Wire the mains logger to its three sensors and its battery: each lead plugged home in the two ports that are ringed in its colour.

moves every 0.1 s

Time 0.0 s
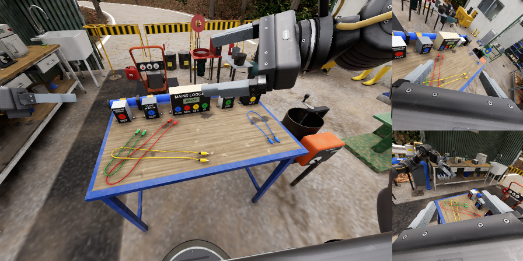C545 R511524317409528530518461590110e624532317 L414556341568537563573463443110e350568251 E493545

hold
R500497500 L500497500
R500490500e500490500 L500490500e500491500
R500481500e500481500 L500481500e500481500
R500474499e500474500 L500474500e500474500
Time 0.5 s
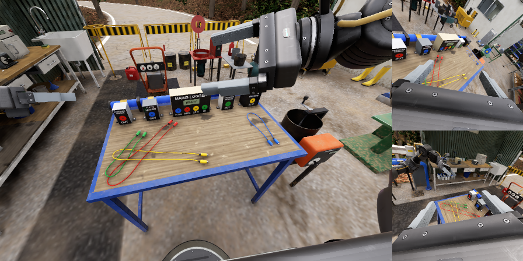C545 R511523317409528530518461590110e624533317 L414555341568537563573463443110e350569252 E493545

R501473499e500474500 L501473499e500474501
R500475499e500475500 L501475499e500475500
R500481500e500480500 L500481500e500479498
hold
hold
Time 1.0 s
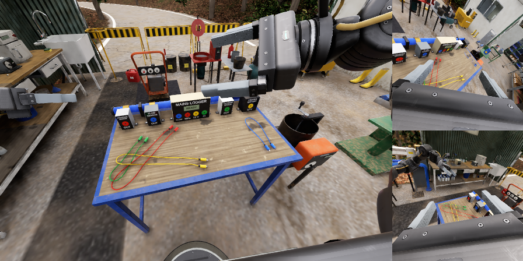C545 R511524317409528530518461590110e624532317 L414556341568538563573463443110e350568251 E493545

L500500500
hold
hold
hold
B500500498
B500500491
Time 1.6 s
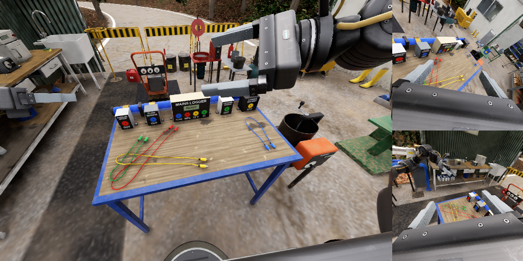C545 R511523317409528530518461590110e624532317 L414556341568537563573463443110e350568251 E493545

B500500480
B500500469
L503499501 B500500460
R503499500 B500500452
B500500443
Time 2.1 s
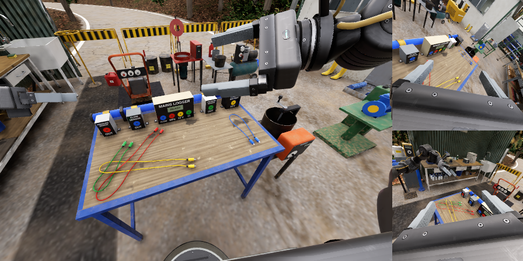C545 R511523317409528530518461590110e622532319 L415556341568537563573463443110e350568248 E493545

L501500500 B500500435
R501500500 B500500429
B500500423
B500500420
L501500500 B500500418
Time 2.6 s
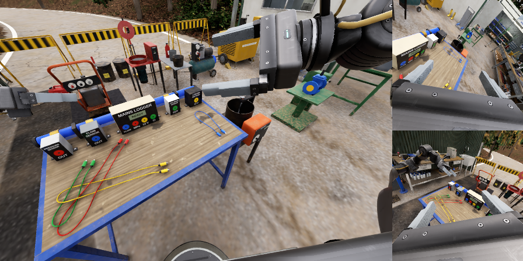C545 R512523317409528530518461590110e622532320 L415556341568538563573463443110e349568247 E493545

R501500499 B500500418
B500500417
B500500418
B500500421
B500500425
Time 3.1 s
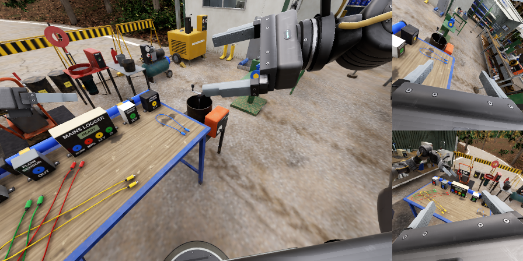C545 R512523317409528530518461590110e622532320 L415556341568538563573463443110e349568247 E493545

B500500431
B500500438
B500500446
B500500454
R499500500 L499499499 B500500464
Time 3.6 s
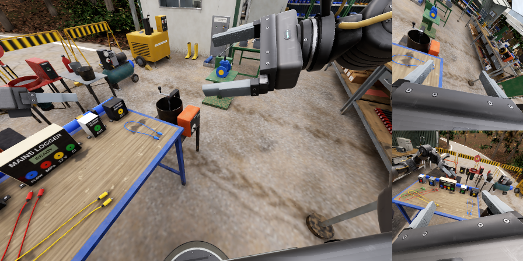C545 R512523317409528530518461590110e623532318 L415556341568538563573463443110e350568250 E493545

B500500474
R498500500 L498500499 B500500483
L498500499 B501500493
L498500499 B506500499
B517500501
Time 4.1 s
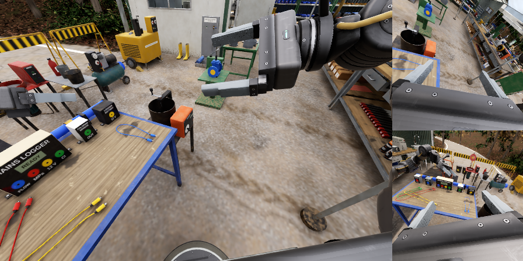C545 R511523317409528530518461590110e625532317 L414555341568537563573464443110e350568252 E493545

R499500502 B529500501
B540500501
B548500501
B556500500
B562500500
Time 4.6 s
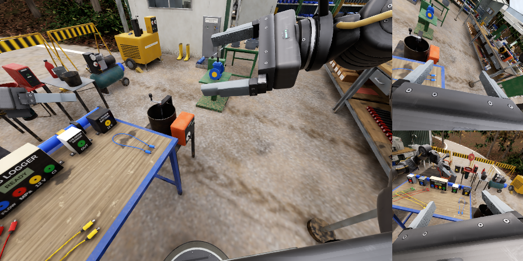C545 R511523317409528530518461590110e625532314 L414556341568537563573463443110e351568248 E493545

B566500500
B568500500
B569500500
B567500500
B563500501
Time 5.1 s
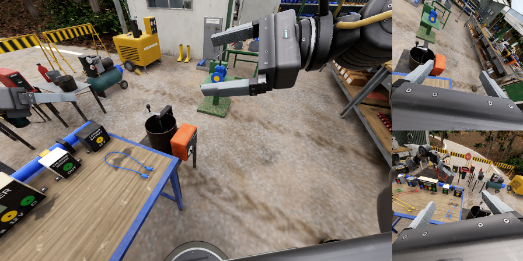C545 R511523317409528530518461590110e625532313 L414556341568538563573463443110e351568248 E493545

B557500500
B549500500
B540500500
B529500500
B518500500
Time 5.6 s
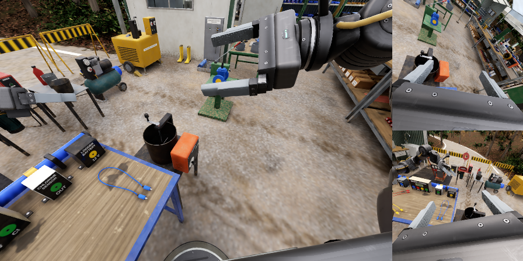C546 R511524317409528530518461590110e625532315 L415556340568538563573463443110e350568249 E493545

B508500501
B501500506
B499500516
B499500528
L498501500 B500500539
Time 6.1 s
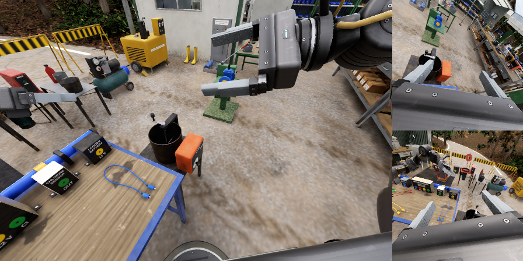C545 R511523317409528530518461590110e625532316 L414555341568538563573463443110e350568254 E493545

B500500548
R498500500 L498500499 B500500557
B500500564
B500500570
B500500577
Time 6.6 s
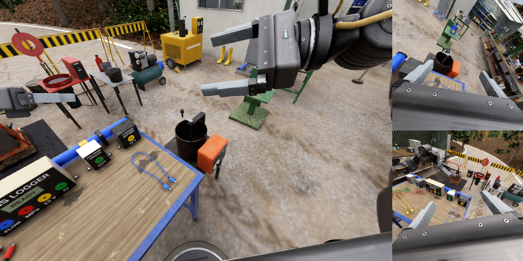C545 R511523317409528530518461590110e627532314 L414555340568537563573463443110e351568255 E493545

R499500500 L499500500 B500500579
B500500582
B500500581
B500500581
B500500579
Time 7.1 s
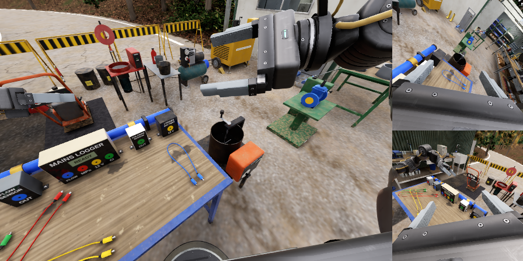C545 R511523317409528530518461590110e627532314 L414556340568537563573463443110e351568255 E493545

B500500574
B500500568
L501500500 B500500561
B500500553
B500500544
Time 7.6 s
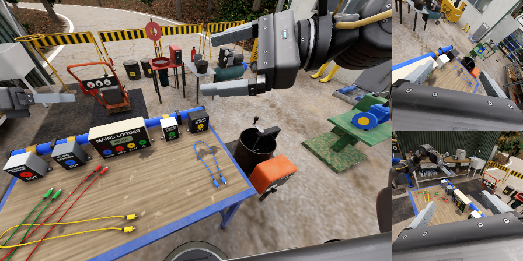C545 R511523317409528530518461590110e626532315 L414556340568537563573463443110e351568253 E493545

L501500500 B500500533
R502500500 L502500501 B500500523
B500500512
L503499501
hold
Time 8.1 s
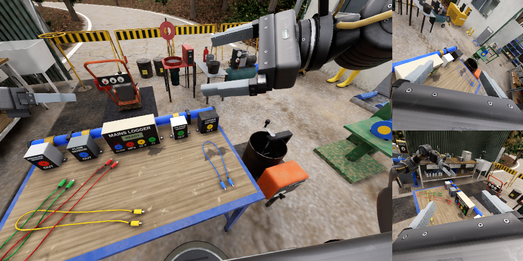C545 R511523317409528530518461590110e624532317 L415556341568537563573463443110e350568251 E493545

R501500500 L501500500
hold
hold
hold
hold
L498512498500499502460
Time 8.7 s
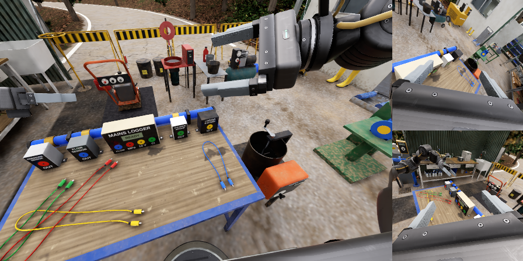C545 R511523317409528530518461590110e624532317 L415556341568537563573463443110e350568251 E493545

L494526496500499504460
L490543493499498506460
L486553492499497508500
L486560491498496510460
L486561492498496511460
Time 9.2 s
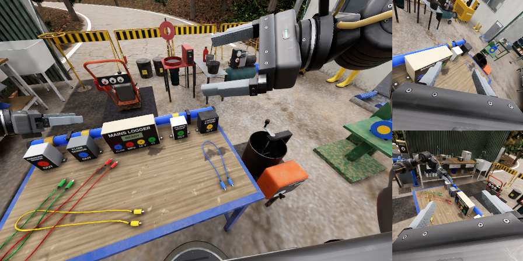C545 R511523317409528530518461590110e624532317 L410576338561545565579471446066e348570240 E493545

L487561492498496511463
L486562492498496511500
L486561492498496511500
L486562493497496511500
L486562494497496511500
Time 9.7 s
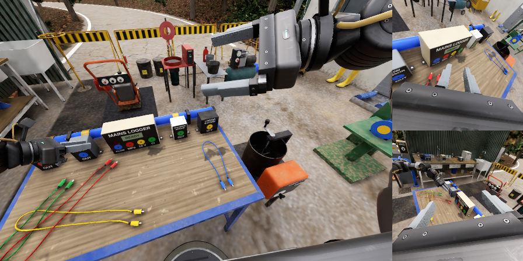C545 R511523317409528530518461590110e624532317 L403605334548557567586484452029e348572231 E493545

L487562495497496511500
L488562495497496511500
L488560496497496510500
L490554498497496509500
L493547500497497507500
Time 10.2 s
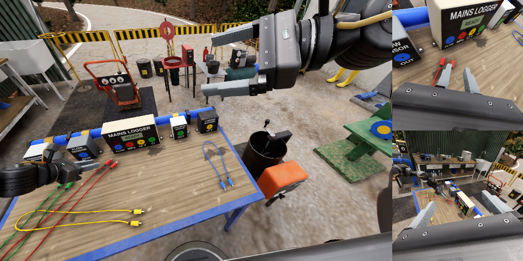C545 R511523317409528530518461590110e624532317 L397634332533568566591497458029e350582229 E493545

L497535503498498504500
L500525504499499502500
L500512504
L501505503
hold
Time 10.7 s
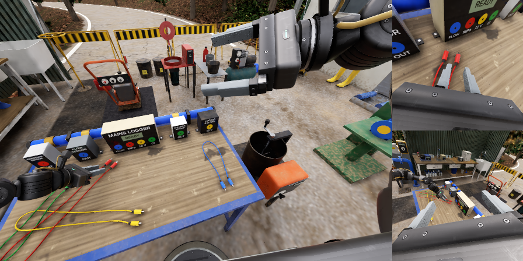C545 R511523317409528530518461590110e624532317 L397645334529570565592500460029e353590231 E493545

hold
hold
L502503505500501500503
L505508511
L508514518500502500500
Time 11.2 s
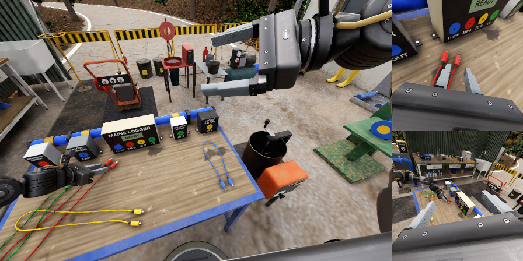C545 R511523317409528530518461590110e624532317 L398647337530570565591500459032e354592233 E493545

L509517522500503501500
L509518521
L508516518
L506513512500501500500
L503508509
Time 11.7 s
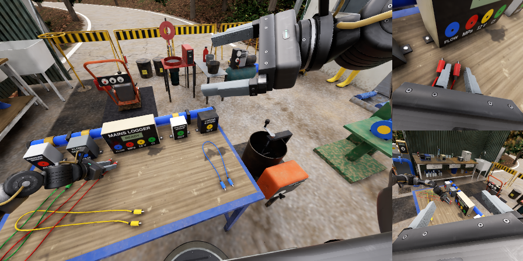C545 R511523317409528530518461590110e624532317 L401655345531570564590500456032e360601241 E493545

L502505505
hold
hold
L500500500
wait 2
L500501500
L500503500
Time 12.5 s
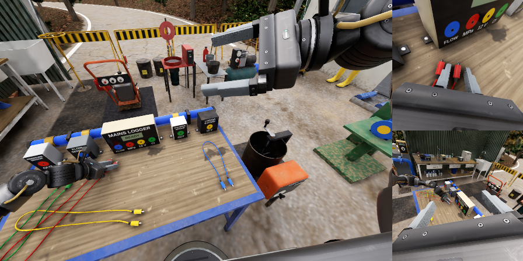C545 R511523317409528530518461590110e624532317 L402656346532570564590500456032e361602242 E493545

L500505499
L500506499
L500506500
L500500500
hold
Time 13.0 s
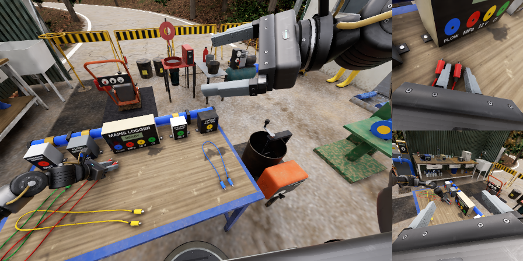C545 R511523317409528530518461590110e624532317 L402657346532570564590500456032e361603242 E493545

hold
hold
hold
hold
L500500500500500500468
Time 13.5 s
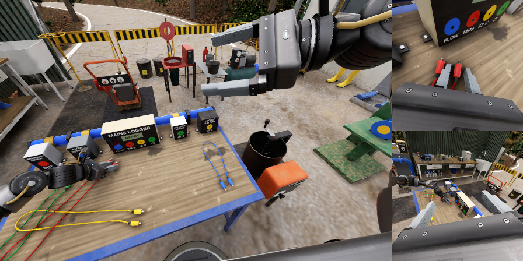C545 R511523317409528530518461590110e624532317 L402657346532570564590500456032e361602242 E493545

hold
hold
hold
hold
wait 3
L503489501
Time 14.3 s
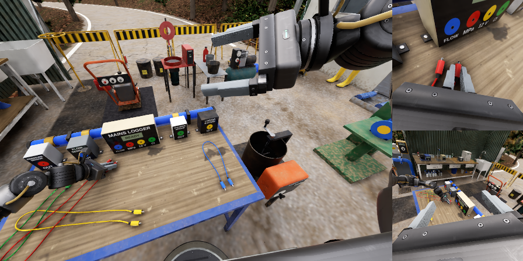C545 R511523317409528530518461590110e624532317 L402657346532570564590500456013e361602242 E493545

L507479502500498500500
L511474504500492500500
L515478505500486500500
L516483506500482500500
L517487507500480500500
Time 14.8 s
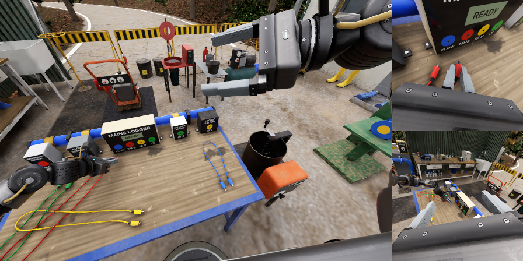C545 R511523317409528530518461590110e624532317 L407648348521570568595500470013e362603245 E493545

L516491507500480500500
L516494507500480500500
L516495507500480500500
L516497508500481500500
L516499509500480500500
